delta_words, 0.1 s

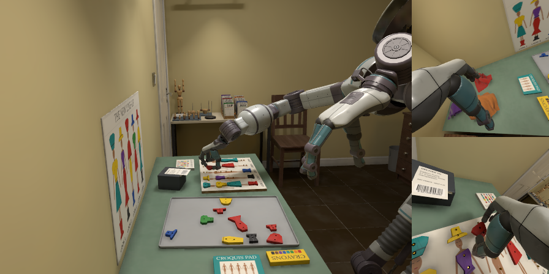R 11 593 1540, -2 100 1, -70 -2 72, 24, tips 24 28 133, 25 89 135, 9 55 79. L 277 242 640, -2 100 -1, 93 3 36, 119, tips 22 14 152, 30 -130 154, 6 -130 154. Base. Camera 645, -1 26 96, 100 2 0

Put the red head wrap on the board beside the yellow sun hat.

R left 21 down 9 away 29 tipaway 1 cw 12 close 15t501505499i500495498m500500500 L right 0 tipaway 0 B500500500
